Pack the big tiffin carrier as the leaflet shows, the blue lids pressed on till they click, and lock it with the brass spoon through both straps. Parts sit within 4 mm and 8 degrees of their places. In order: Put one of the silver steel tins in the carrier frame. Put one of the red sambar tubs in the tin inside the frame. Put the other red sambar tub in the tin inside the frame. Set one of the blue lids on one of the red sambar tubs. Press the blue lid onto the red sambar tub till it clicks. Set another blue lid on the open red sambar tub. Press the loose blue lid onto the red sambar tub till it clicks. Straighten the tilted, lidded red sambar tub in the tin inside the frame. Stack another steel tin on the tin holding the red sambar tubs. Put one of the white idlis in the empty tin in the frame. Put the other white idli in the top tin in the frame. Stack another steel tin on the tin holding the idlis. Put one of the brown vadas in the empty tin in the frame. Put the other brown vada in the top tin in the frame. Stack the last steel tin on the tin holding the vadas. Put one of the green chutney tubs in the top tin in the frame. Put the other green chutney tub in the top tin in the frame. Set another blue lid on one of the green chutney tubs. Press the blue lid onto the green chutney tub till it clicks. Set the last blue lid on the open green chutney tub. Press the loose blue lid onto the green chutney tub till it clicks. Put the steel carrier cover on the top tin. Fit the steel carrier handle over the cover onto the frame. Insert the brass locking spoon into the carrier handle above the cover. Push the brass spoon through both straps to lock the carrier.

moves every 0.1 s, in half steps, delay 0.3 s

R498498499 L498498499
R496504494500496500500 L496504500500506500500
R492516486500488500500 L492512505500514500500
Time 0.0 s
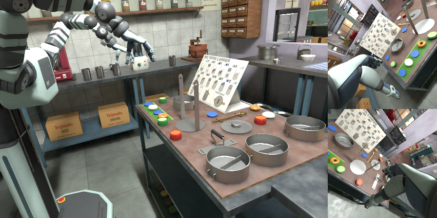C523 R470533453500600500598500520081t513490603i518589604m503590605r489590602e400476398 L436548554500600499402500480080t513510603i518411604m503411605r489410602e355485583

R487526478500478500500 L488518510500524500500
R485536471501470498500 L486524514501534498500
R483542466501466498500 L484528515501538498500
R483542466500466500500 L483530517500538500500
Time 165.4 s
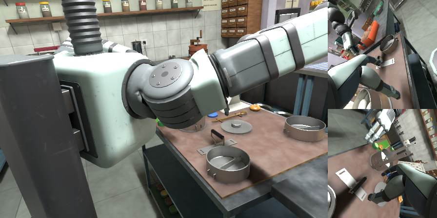C523 R543580423510599504459500591041t513502605i513576605m506536562r492534555e567508339 L496586441507600494419509557080t513511603i520414605m505410605r492466555e410511473

R578488424495492507500 L567514423497514497500e595522480
R574486429495494507500 L565510424497516497500e594520471
R561488440496494505500 L566508422498516495500e587520468
R544490457497496503500 L563510423498514495500e586520460
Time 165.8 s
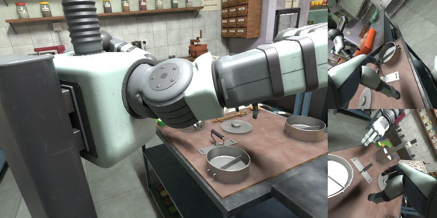C523 R559578409505600502454500589041t513502605i513576605m506536562r492534555e567514320 L510590426508599492425511565080t513511603i520414605m505410605r492466555e431513472

R522494476497498501500 L560518431499514497500e581524456
R505496493 L554526437499512497500e572534457
L536534456499508497500
L515536478499504497500
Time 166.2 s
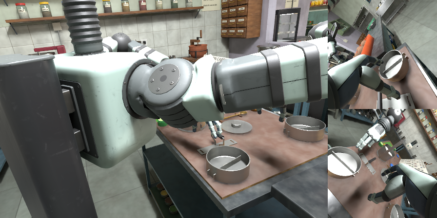C523 R573576396500600500450500587041t513502605i513576605m506536562r492534555e566516313 L525593409509599490434514573080t513511603i520414605m505410605r492466555e451517465

L504524491
hold
hold
hold
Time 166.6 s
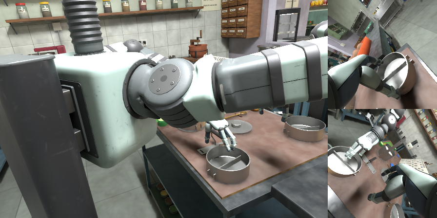C523 R574575395500600500450500587041t513502605i513576605m506536562r492534555e566516313 L534601399509599488439515578080t513511603i520414605m505410605r492466555e462524458

hold
hold
R495498502 L495498502
hold
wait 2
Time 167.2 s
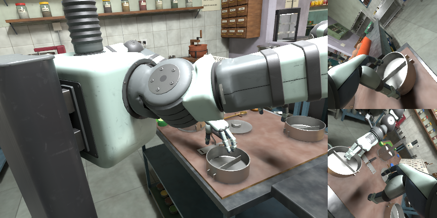C523 R574575395500600500450500587041t513502605i513576605m506536562r492534555e566516313 L534601399509599488439515578080t513511603i520414605m505410605r492466555e463524457

L500504500500508500500
L501510503500514500500
L503514503498514499500
L502516501498510499500
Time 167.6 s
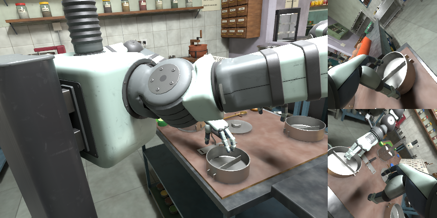C523 R574575395500600500450500587041t513502605i513576605m506536562r492534555e566516313 L534601399509599488439515578080t513511603i520414605m505410605r492466555e462524458

L500522500500506500500
L498530499500504500500
L498536499
L496538499
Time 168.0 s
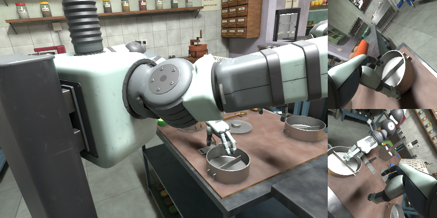C523 R574575395500600500450500587041t513502605i513576605m506536562r492534555e566516313 L535603399509599486446516583080t513511603i520414605m505410605r492466555e464526456

L496536499
L496530499
L498516499
hold
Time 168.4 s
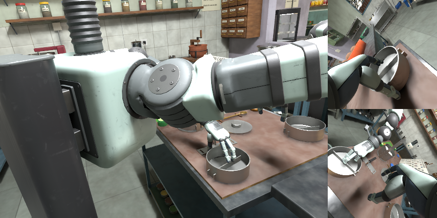C523 R574575395500600500450500587041t513502605i513576605m506536562r492534555e566516313 L535612399508599486448516584080t513511603i520414605m505410605r492466555e466531455

hold
Li501500500m500502500
Li500503500m500505500
Li500503500
Li500497499m500505500
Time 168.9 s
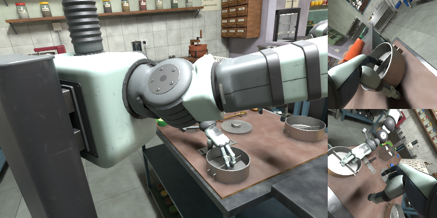C523 R574575395500600500450500587041t513502605i513576605m506536562r492534555e566516313 L535616399508599486448516584080t513511603i520414605m505410605r492466555e467534454

L497500501m500505500
Lm500505500
Lm500505500
Lm501500500
Lt500480504i500507502m500509500r500500499
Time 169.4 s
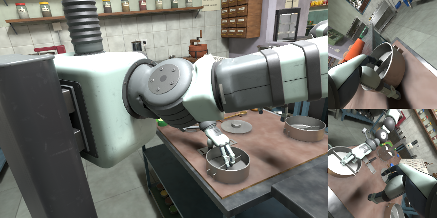C523 R574575395500600500450500587041t513502605i513576605m506536562r492534555e566516313 L535616399508599486448516584080t513511603i520415606m505417605r492466555e467534454

Lt501460502i499518503m500518498r500500497
Lt502447496i499526502m499526495
Lt502455495i498526502m499528495
Lt502454494i498528500m499531493r500500498
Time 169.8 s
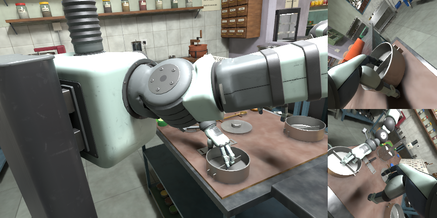C523 R574575395500600500450500587041t513502605i513576605m506536562r492534555e566516313 L535616399508599486448516584073t513504605i520417606m505420605r492466555e467534454

Lr500500498
Lm500530493r500500498
hold
Lt501454494r500500498
L497496501
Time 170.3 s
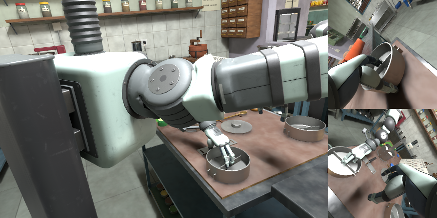C523 R574575395500600500450500587041t513502605i513576605m506536562r492534555e566516313 L535616399508599486448516584067t513500606i519420606m505421605r492466551e467534454

L496474500502498501500
L495448502500494500500i499525500r500499498
L487422512500484500500e471458525
L477406521499474502500
L469406531497468501500
L466414539497464501500
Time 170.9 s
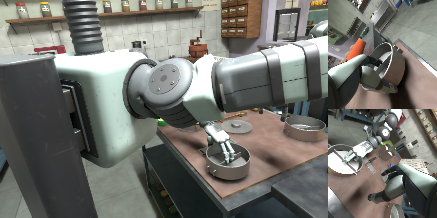C523 R574575395500600500450500587041t513502605i513576605m506536562r492534555e566516313 L535611400508599487446516583067t513500606i519420607m505421605r492465549e466530455

L467422547497464501500
L470426553497464501500
L470424562497462503500
L471424566497464503500e429460518
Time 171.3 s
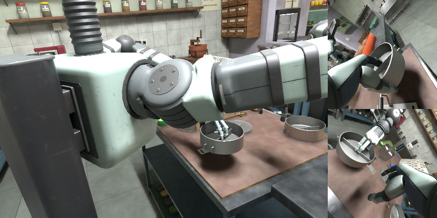C523 R574575395500600500450500587041t513502605i513576605m506536562r492534555e566516313 L529591406510599488428515568067t513500606i519420606m505421605r492465547e453518463

L473422567497464501500e431464513
L473420567497464501500
L473420565497464501500
L475420561497464501500
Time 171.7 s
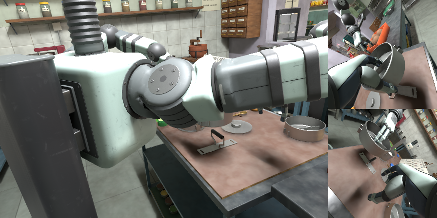C523 R574575395500600500450500587041t513502605i513576605m506536562r492534555e566516313 L524577418511599489413515548067t513500606i519420606m505421605r492465547e438507468

L475426561498464499500
L473432565498462499500
L472446575497462501500
L470460585497464501500e458496499
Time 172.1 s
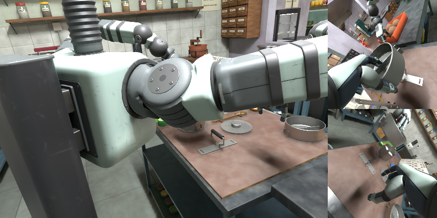C523 R574575395500600500450500587041t513502605i513576605m506536562r492534555e566516313 L518558434513599490403515518067t513500606i519420606m505421605r492465547e423498468

L469476593498464499500
L473488599498466499500
L482500600498468499500
L493510593498472499500
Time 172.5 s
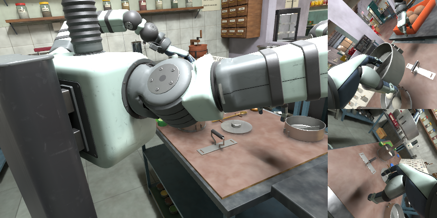C523 R574575395500600500450500587041t513502605i513576605m506536562r492534555e566516313 L512546450515598492402515490067t513500606i519420606m505421605r492465547e413494466

L508518569500482500500
L521520542501490498500
L516512519t501455495i499525500m500530494r500499499
hold
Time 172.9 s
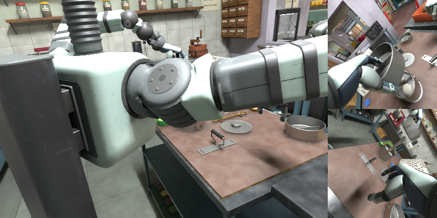C523 R573575395500600500450500587041t513502605i513576605m506536562r492534555e566516313 L509546472517598494407514466067t513500606i519420606m505421605r492465547e408496467

hold
hold
hold
hold
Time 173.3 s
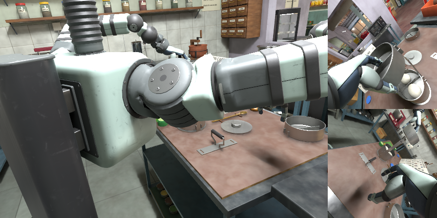C523 R574575395500600499450500587041t513502605i513576605m506536562r492534555e566516313 L512549478518598494409515462067t512500606i520420607m505421606r492464547e411497468

L501508498501498498500
L501516498500496496500
L499520497500496496500t503455495
L499520497500496496500
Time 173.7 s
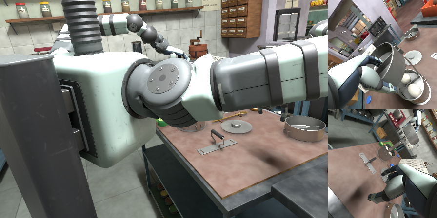C523 R574575395500600500450500587041t513502605i513576605m506536562r492534555e566516313 L512549478518598495409515462067t512501606i520420607m506421606r492464546e411497468

L499514502
L496510505502500501500
L495510502506500502500
L496512499507500503500t504455495m499530494e509508504
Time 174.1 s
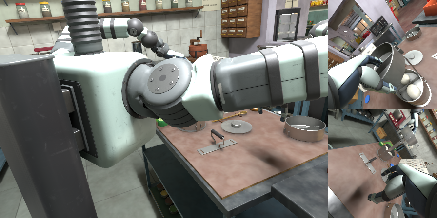C523 R574575395500600500450500587041t513502605i513576605m506536562r492534555e566516313 L513553478520598495410517460067t512501606i520421607m506421606r492464546e411499469

L499516497507500503500
L499518497506500500500
L497522497504500500500
L497526497
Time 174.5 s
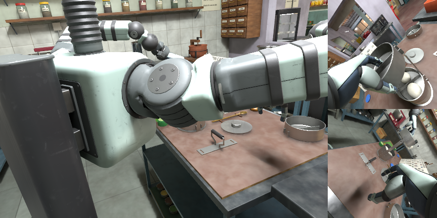C523 R574575395500600500450500587041t513502605i513576605m506536562r492534555e566516313 L512556479519598498410517460067t512501606i520421607m506421606r492464546e412501470

L500532496504500501500
L500538496506500502500
L500552496
L499566497502500501500
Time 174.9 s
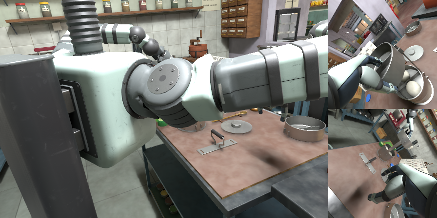C523 R574575395500600500450500587041t513502605i513576605m506536562r492534555e566516313 L513562478519598501410518460067t513501606i520421607m506421606r492464546e413503470

L499574497
L499576497t504456495m499530493e514548514
L499564497
L499546497
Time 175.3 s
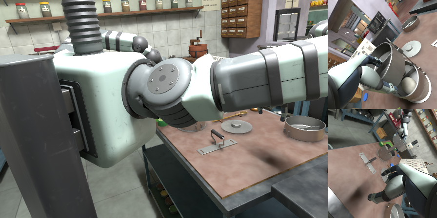C523 R573575395500600500450500587041t513502605i513576605m506536562r492534555e566516313 L513573478517598504410517461067t513501606i520421607m505421606r492464546e416507472

L499532497
L499524497
L499514497
L499504497
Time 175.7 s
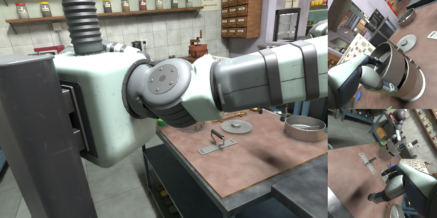C523 R573575395500600499450501587041t513502605i513576605m506536562r492534555e566516313 L513588478517598504410517461067t513501606i519421607m505422606r492464546e418515474

hold
hold
hold
Lt502477501i500513501m500516499
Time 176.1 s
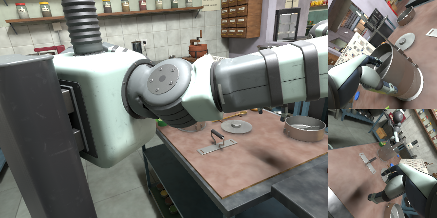C523 R573575395500600500450500587041t513502605i513576605m506536562r492534555e566516313 L513591478517598504410518461067t512501606i519421607m504422606r492464546e419517475

Lt499500500i500501500m500501500
Lt500501500i500499500m500499500
hold
Lt501499500i500500501m500499500
Lt501499500i500500501
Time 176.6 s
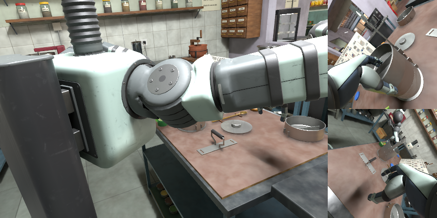C523 R573575395500600500450500587041t513502605i513576605m506536562r492534555e566516313 L513591478517598504410517461069t512502605i519420606m504421606r492464546e419517475

Lt501502499i500498499m500495500
Lt500506499i500495499m500491500r500501504
Lt500507498i500493498m501492499r500501505
Lt500507498i501492497m501496499r500500505
Li501495498r500501505
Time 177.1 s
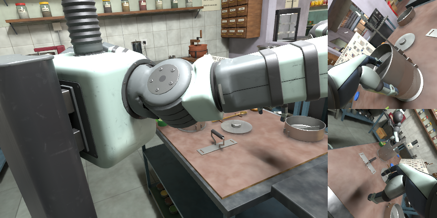C523 R574575395500600500450500587041t513502605i513576605m506536562r492534555e566516313 L513591478518598504410518461075t513505604i519417606m504416606r492464546e419517475

Lt500502500
Lt500499501i500499500r500501503
Lr500501502
hold
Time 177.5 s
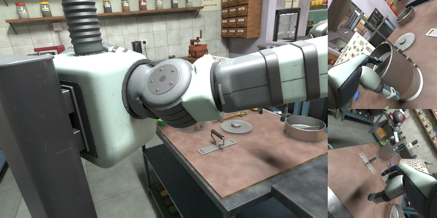C523 R574575395500600500450500587041t513502605i513576605m506536562r492534555e566516313 L513591478517598504410518461080t512512602i520413605m505411605r492465553e419517475

hold
L498500499
Lt501499500
hold
hold
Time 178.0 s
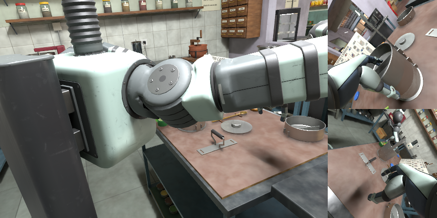C523 R574575395500600500450500587041t513502605i513576605m506536562r492534555e566516313 L513591478517598504410518461080t512511603i520411604m505411605r492466555e419517475

Lt500501500
hold
hold
hold
hold
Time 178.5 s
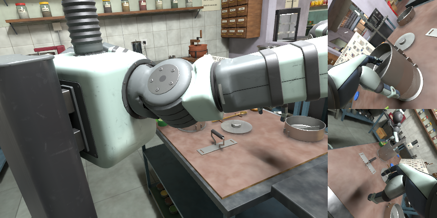C523 R574575395500600500450500587041t513502605i513576605m506536562r492534555e566516313 L513591478517598504410518461080t513510603i520411604m505411605r492466556e419517475

Lt500499500
R504498495501502498500 L498486499
R516498487502508494500 L497464501
R533498476504516489500 L496446500
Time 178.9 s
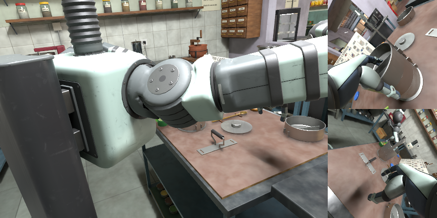C523 R574575395500600500450500587041t513502605i513576605m506536562r492534555e566516313 L513591478517598504410518461080t513511603i520411604m505411605r492466556e419517475

R547498466508520484500 L490442498500502500500
R553498462509522482500 L478450502499508502500
R555498463505524481500 L461460507499514504500
R547498471504522482500 L435474514500520506500e430500497
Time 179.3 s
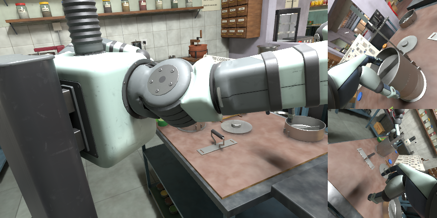C523 R579575392506600502457501590041t513502605i513576605m506536562r492534555e565518309 L513583478518598504410518461080t513510603i520411604m505411605r492466556e418513474

R534498478503516486500 L409488519500528506500
R520498486502510490500 L393496522498534506500
R507496494 L390498521499534508500
R500498496501502498500 L390498521501534509500
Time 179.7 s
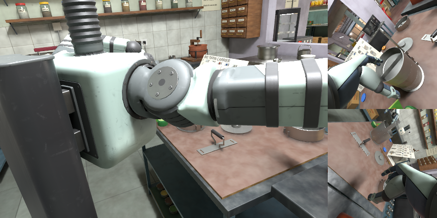C523 R590575385518598505471501596041t513502605i513576605m506536562r492534555e562525301 L505576479515599502406515470080t513510603i520411604m505411605r492466556e407510473

L392500519501534509500
R498500499 L392502519501534509500
L392504521501534509500
L403504519501532509500
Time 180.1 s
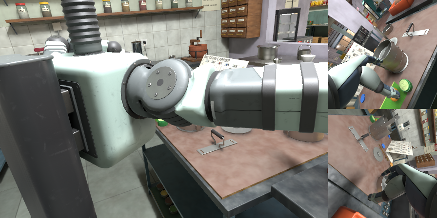C523 R593575383523597505476501597041t513502605i513576605m506536562r492534555e561527299 L481575484510599499401510495080t513510603i520411604m505411605r492466556e386513469

L422502515502524507500
L450500509500516504500
hold
L496498500
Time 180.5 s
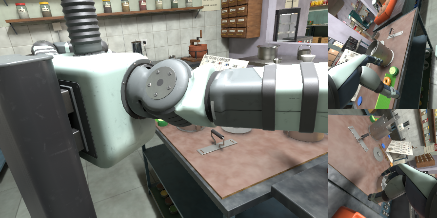C523 R593575384523597505476501597041t513502605i513576605m506536562r492534555e561527299 L456576489504600499403504523080t513510603i520411604m505411605r492466556e374517463

hold
hold
hold
hold
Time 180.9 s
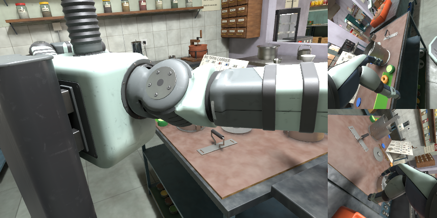C523 R594575384523597505476501597041t513502605i513576605m506536562r492534555e561527299 L452576489503600499404503527080t513510603i520411604m505411605r492466556e373517462

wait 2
B504506509
L498500499 B512517526
L495504507500500500500 B520529543
L491508514 B525537554
B527541560
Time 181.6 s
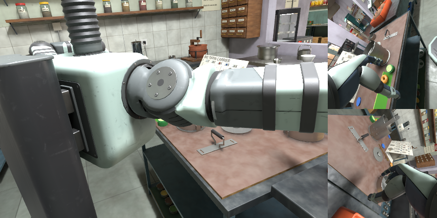C523 R593575385522597505475500597041t513502605i513576605m506536562r492534555e561527301 L451576490502600499404503526080t513510603i520411604m505411605r492466556e371517463

L496500500 B525538556
B521531547
B514519530
B506508514
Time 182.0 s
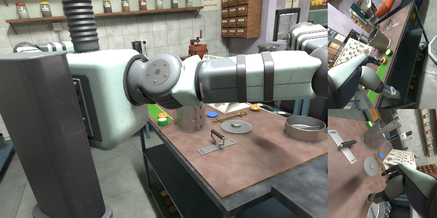C523 R583575420522597508463501593041t513502605i513576605m506536562r492534555e562526337 L428577505502600499401502514080t513510603i520411604m505411605r492466556e350517467

B507506513
B517514527
B528523544
B535530556
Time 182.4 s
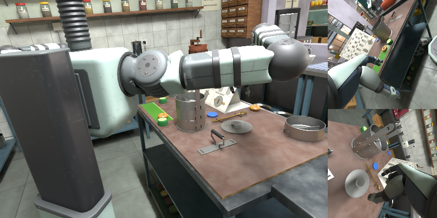C523 R568575450521597510451501587041t513502605i513576605m506536562r492534555e560527359 L404577516503600499400503501080t513510603i520411604m505411605r492466556e335517468

B536532559
B533529555
B526522543
B516513526
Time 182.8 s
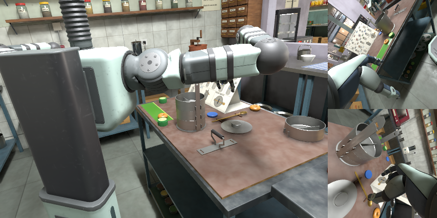C523 R557575478519597513441501581041t513502605i513576605m506536562r492534555e558526389 L386576524502600500401502489080t513510603i520411604m505411605r492466556e322517469

hold
hold
hold
hold
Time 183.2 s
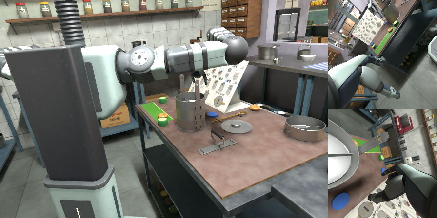C523 R537575509518597515431501572041t513502605i513576605m506536562r492534555e551527419 L361577531503600500403503476080t513510603i520411604m505411605r492466556e306517468

hold
hold
hold
hold
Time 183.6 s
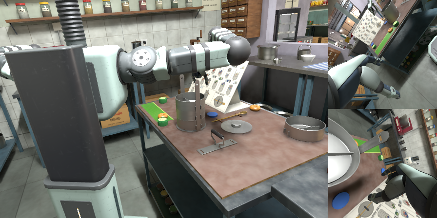C523 R538575508517597516431500573041t513502605i513576605m506536562r492534555e551527419 L363576530502600501403502476080t513510603i520411604m505411605r492466556e307517468

hold
hold
hold
hold
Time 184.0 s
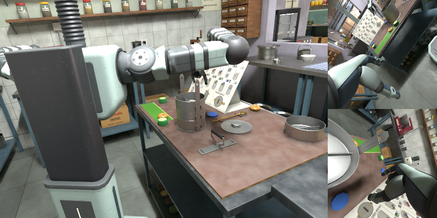C523 R538575509517597515431501573041t513502605i513576605m506536562r492534555e551527419 L362576531503600500403503476080t513510603i520411604m505411605r492466556e307517468

hold
hold
hold
hold
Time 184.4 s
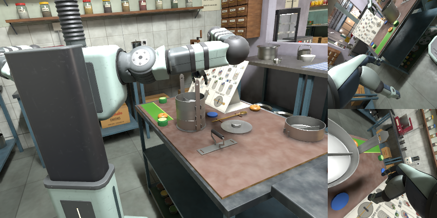C523 R538575509517597515431501573041t513502605i513576605m506536562r492534555e551527419 L362576531502600500403502476080t513510603i520411604m505411605r492466556e307517468

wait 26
R523506489503508497500t500498500i500503500
R550514480505516493500t500497500i500504500
R574522472507522492500t500497500
R590526470508528490500
R598528466509530488500
R598528466508530486500
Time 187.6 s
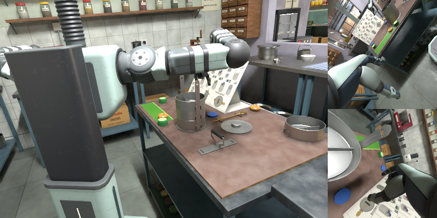C523 R541576507520597516434501575042t513502605i513577605m506536562r492534555e551530416 L362577531503600500403503476080t513510603i520411604m505411605r492466556e307517468

R596528466506532485500
R597530470506532485500
R597532475506532485500
R596536483505530487500
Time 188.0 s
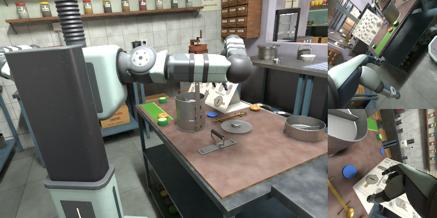C523 R564583500532593516453501589046t513499605i513579605m506536562r492534555e550540408 L362576531502600500403503476080t513510603i520411604m505411605r492466556e307517468

R596540495505530487500
R595542510503530486500
R585538530501532485500
R575530545500534483500
